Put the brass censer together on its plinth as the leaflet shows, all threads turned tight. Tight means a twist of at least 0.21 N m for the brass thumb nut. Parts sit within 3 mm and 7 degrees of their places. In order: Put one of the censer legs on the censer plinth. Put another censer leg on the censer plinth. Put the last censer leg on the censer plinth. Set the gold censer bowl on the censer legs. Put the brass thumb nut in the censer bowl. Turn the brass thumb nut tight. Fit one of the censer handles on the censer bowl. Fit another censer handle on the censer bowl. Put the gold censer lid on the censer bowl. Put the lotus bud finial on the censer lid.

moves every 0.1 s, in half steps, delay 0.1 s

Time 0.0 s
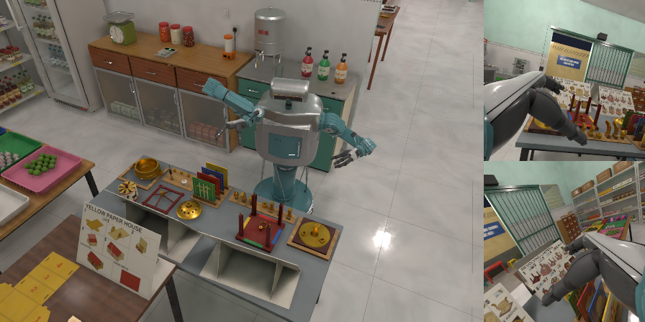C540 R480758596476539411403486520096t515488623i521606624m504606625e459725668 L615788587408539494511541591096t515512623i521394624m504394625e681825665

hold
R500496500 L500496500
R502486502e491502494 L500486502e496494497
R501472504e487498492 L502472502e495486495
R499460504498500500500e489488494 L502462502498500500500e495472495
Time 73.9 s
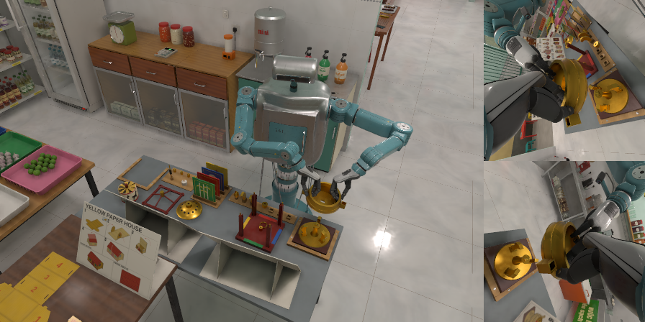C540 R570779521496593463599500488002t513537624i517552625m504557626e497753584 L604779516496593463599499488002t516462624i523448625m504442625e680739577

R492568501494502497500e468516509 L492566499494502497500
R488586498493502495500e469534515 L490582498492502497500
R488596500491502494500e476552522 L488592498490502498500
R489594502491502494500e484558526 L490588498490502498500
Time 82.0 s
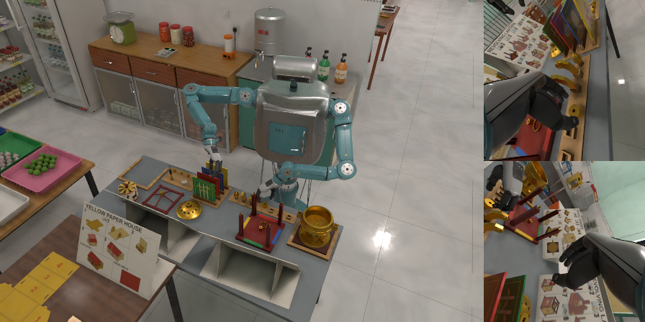C540 R457791572477591467552482416028t515525624i520568625m504568625e431734674 L527837569500600500598500521045t515483624i521423625m504423625e622784565

R430496531
R454496519500502500500e509476520
R478498509
hold
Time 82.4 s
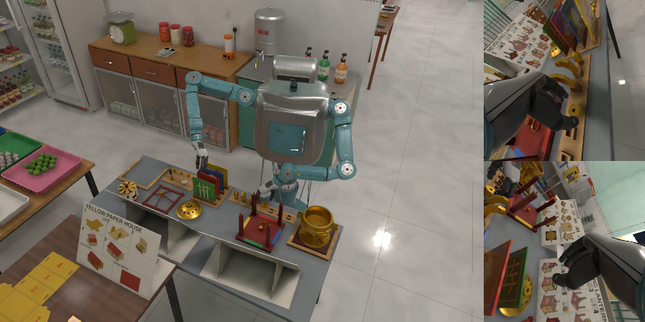C540 R442790580477592467549482415028t515525624i520568625m504568625e434723681 L526838569500600500598500521045t515483624i521423625m504423625e622784565

R500500500
hold
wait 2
L500502500
R500502500 L500502498
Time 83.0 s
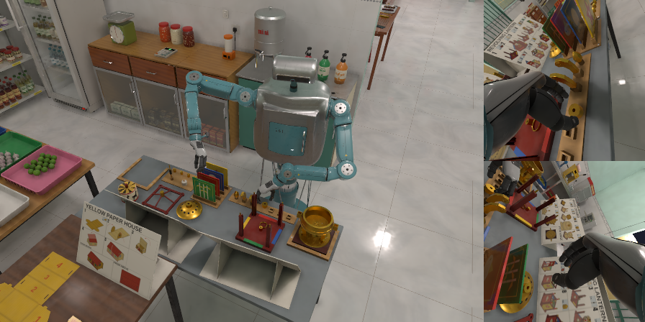C540 R441790580477592467548482414028t515525624i520568625m504568625e434723681 L526838568500600500598500521045t515483624i521423625m504423625e623784565

hold
L500502500
hold
hold
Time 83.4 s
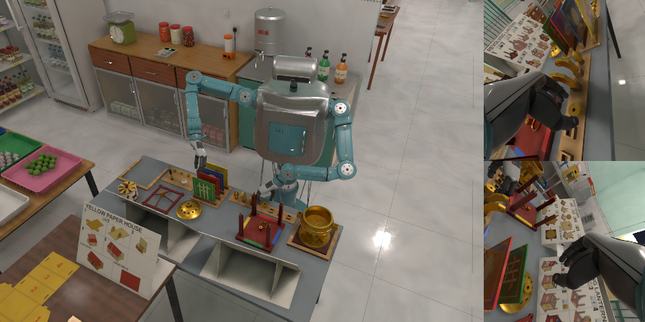C540 R441790580477592467548482414028t515525624i520568625m504568625e434723681 L526838568500600500598500521045t515483624i521423625m504423625e623784565

hold
L500506500
L500512500
L502520498
L502524498t500497500i500503500m500502500
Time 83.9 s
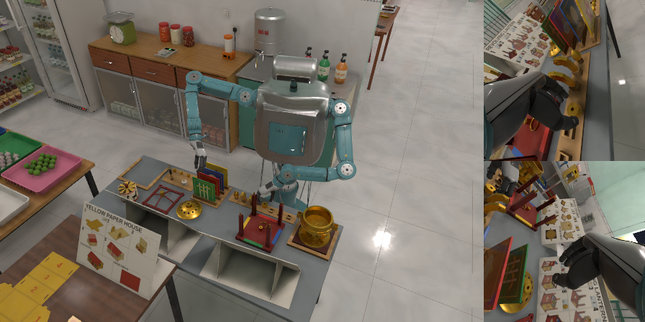C540 R441791580477592467548482414028t515525624i520568625m504568625e434723681 L527840568500600500598500521045t515483624i521423625m504423625e623785565

L502526500t500495500i500505500m500505500
L500522500i500505500
L500516502t500496500i500505500m500505500
L500510500t500497500i500505500m500505500
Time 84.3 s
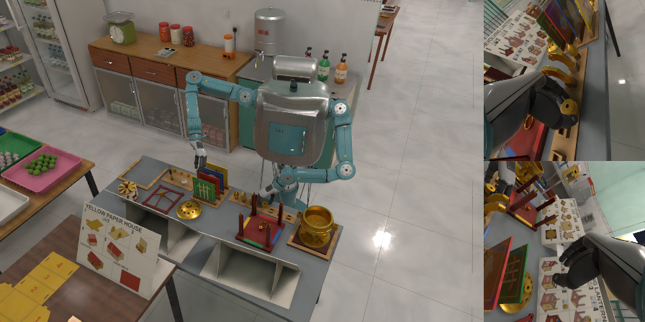C540 R441791580477592467548482414028t515525624i520568625m504568625e434723681 L527845568500600500598500521036t515479624i521428625m504428625e623787567

Lt500497500i500505500m500505500
Lt500497500i500501500m500505500
Lt500497500m500505500
L500500500t500496500m500505500
Lt500499500i500503500m500500499
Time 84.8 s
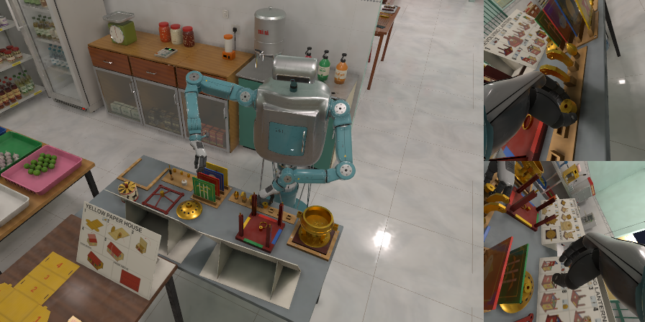C540 R441791580477592467548482414028t515525624i520568625m504568625e434723681 L527846568500600500598500521028t515476624i521431626m504434626e622787567

Lt500495499i500506499m500501499
Lt500493498i500507498
Lt500494499i500504499
Lt500494499i500504499m500503499
L500494500
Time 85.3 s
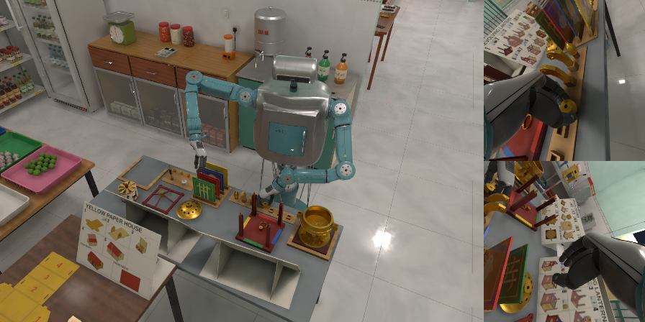C540 R441791580477592467548482414028t515525624i520568625m504568625e434723681 L527846568500600500598500521026t515475624i521434625m504434625e622787567

L500482500
L504464499
L513446496
L532428489
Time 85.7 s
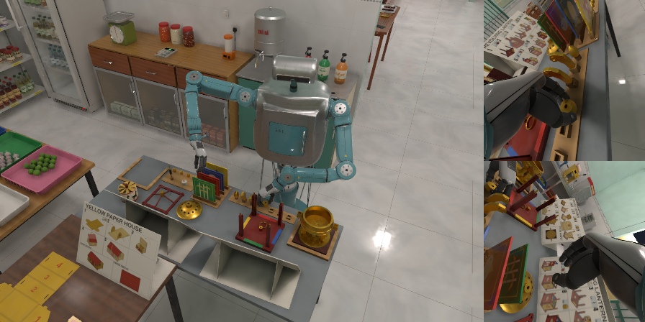C540 R441791580477592467548482414028t515525624i520568625m504568625e434723681 L527842568500600500598501521026t515475624i521433625m504434625e623786566

L556414479t501492498i500505499m500503499e556450468
L580412470502498498500i500506499
L593416464502492498500t501491498
L598426459500476498500m500504499
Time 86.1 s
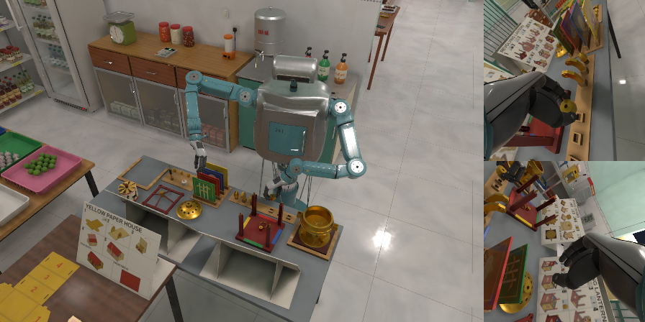C540 R441790580477592467548482414028t515525624i520568625m504568625e434723681 L538825564499600500598501522026t515474624i521434625m504434625e634777561

L598434457500452500500
L590444456500434500500
L582454456500426498500
L569464459500422498500
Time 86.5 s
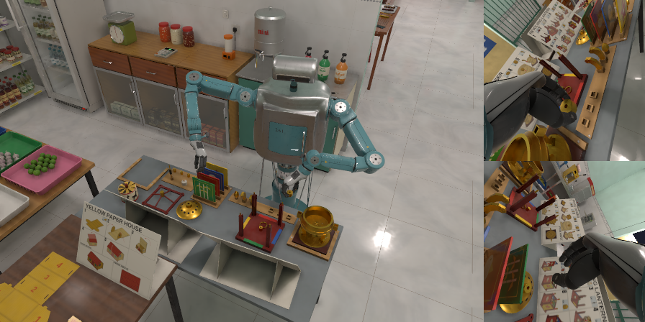C540 R441790580477592467548482414028t515525624i520568625m504568625e434723681 L558811556499600500587501550025t515474624i521434626m504435625e652769563

L563470460500420500500e510494504
L557474459500420500500e496498497
L553476458500420498500e485504492
L547480457500420498500e471510489
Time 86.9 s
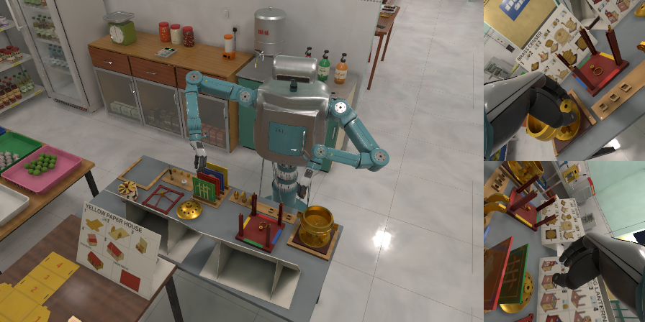C540 R441791580477592467548482414028t515525624i520568625m504568625e434723681 L572804547500600500547500588025t515474624i521434626m504435625e656768564

L544482454498418498500e466510486
L540486454498420500500e462508484
L532490452500424500500e467468464
L525496445500426498500e470422447
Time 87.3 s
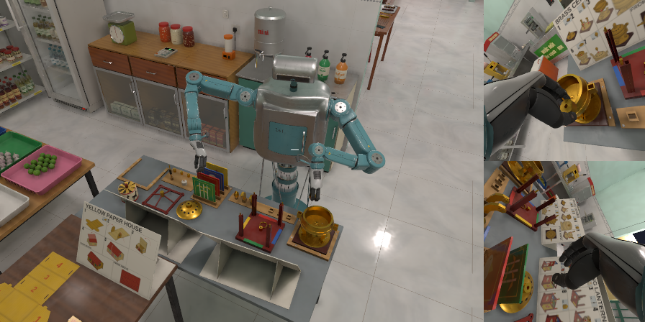C540 R441790580477592467548482414028t515525624i520568625m504568625e434723681 L581801538500600500491500600025t515474624i521434626m504435625e650770562

L521498432498426498500e466408448
L512504427498434498500e458426459
L496512426500452500500e454452470
L488524439500472500500e459468479
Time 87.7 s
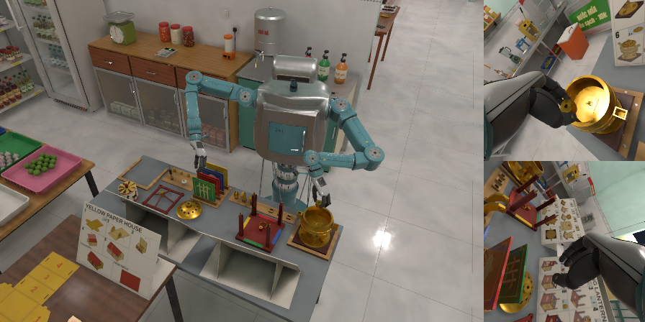C540 R441790580477592467548482414028t515525624i520568625m504568625e434723681 L585801525501600500443500582025t515474624i521434626m504435625e643754552

L489540466500488500500e474478488
L496552487e486492496
L500552498e494506501
L500542500
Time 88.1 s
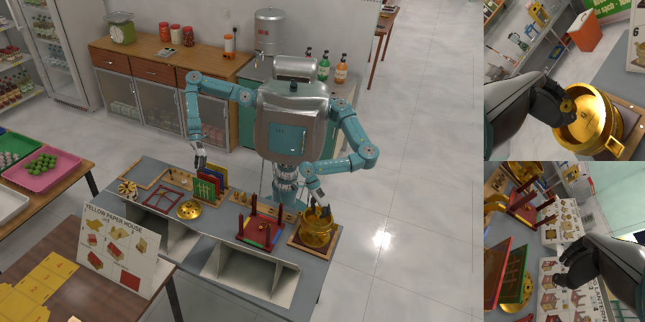C540 R441790580477592467548482414028t515525624i520568625m504568625e434723681 L584808516501600501432500574025t515474624i521434626m504435625e636749549

L500522502
hold
hold
hold
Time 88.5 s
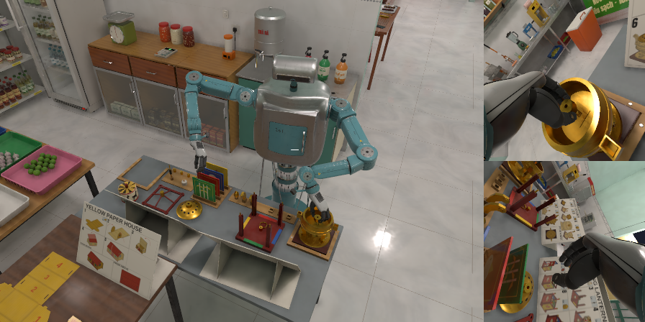C540 R441791580477592467548482414028t515525624i520568625m504568625e434723681 L584814516501600501433500574025t515474624i521434626m504435625e636751550

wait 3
L500500500
L500504500498500502500
L500508502497500504500
L502510502497500504500
L502510502
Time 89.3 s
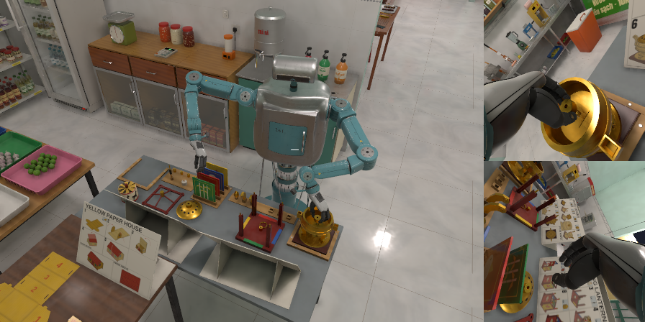C540 R441791580477592467548482414028t515525624i520568625m504568625e434723681 L584815517500600499433500574025t515474624i521434626m504435625e636752550

L502512502500500502500
L500510502
L500510500
L500510500
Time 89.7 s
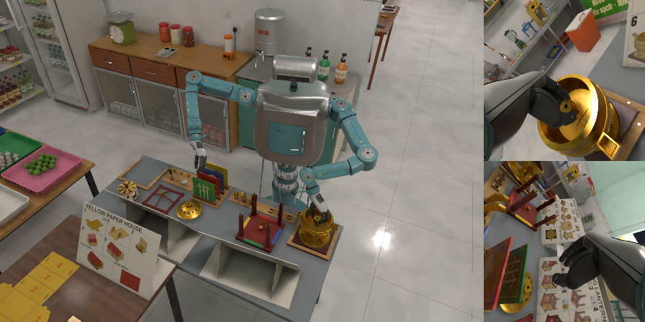C540 R441791580477592467548482414028t515525624i520568625m504568625e434723681 L584817517498600499433500574025t515474624i521434626m504435625e637753550

L500510500
L500510500
L500512500
L498508500
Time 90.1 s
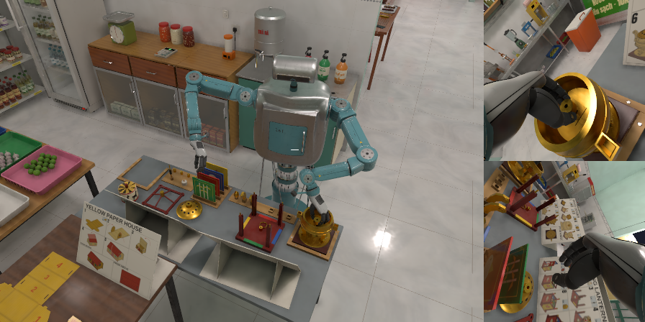C540 R441790580477592467548482414028t515525624i520568625m504568625e434723681 L584819517499600499433500574025t515474624i521434626m504435625e637754551

hold
hold
L500500500
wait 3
L500500500
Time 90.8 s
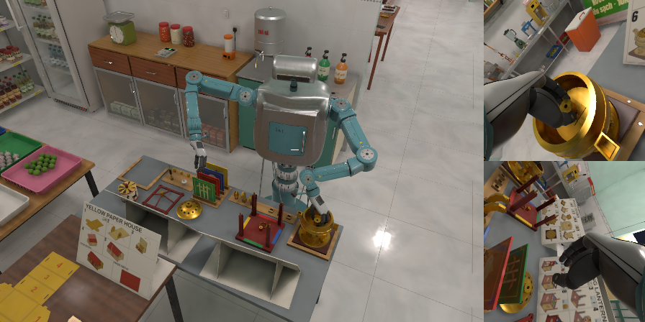C540 R441791580477592467548482414028t515525624i520568625m504568625e434723681 L584820517498600499433500574025t515474624i521434626m504435625e637755551

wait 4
L498502500498532500500t502490498i499507498m501503499
L498504500498566500500t502489498i499508498
L498502500500590500500e570474517
L498504500500604500500t502488497m501504499
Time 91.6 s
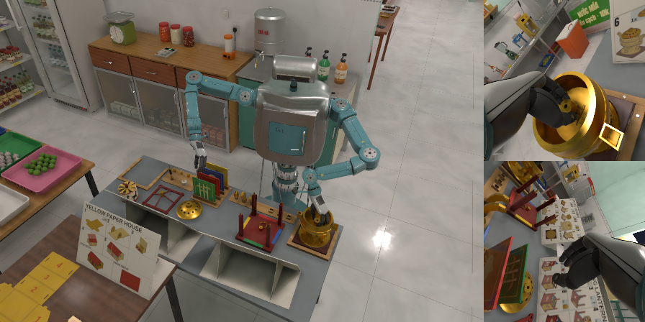C540 R441790580477592467548482414028t515525624i520568625m504568625e434723681 L584820517498600498451501587025t516474624i521434625m504435625e642753552

L498504500500612500500e580464529
L498504500500614500500t502489497
L498504502502610498500
L498504502502604500500e527456510
